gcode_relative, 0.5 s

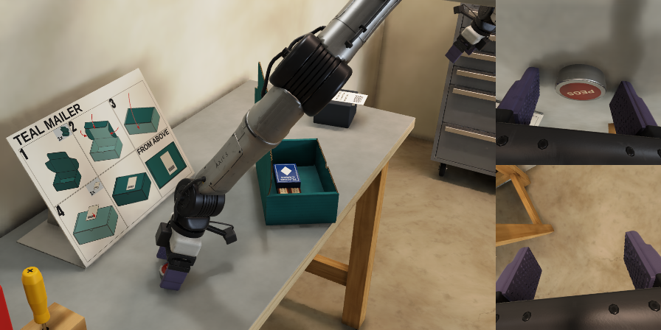R 102 -585 151, 47 -14 -87, -27 -96 1, 94. L 372 633 19, 29 26 -92, -67 75 0, 80. Base. Camera -205 1327 778, 43 -75 -50, -86 -50 1

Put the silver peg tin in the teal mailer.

T2 G91 G1 X0.2 Y-0.2 Z-0.1 A0.0 B0.0 C0.0 S19.7
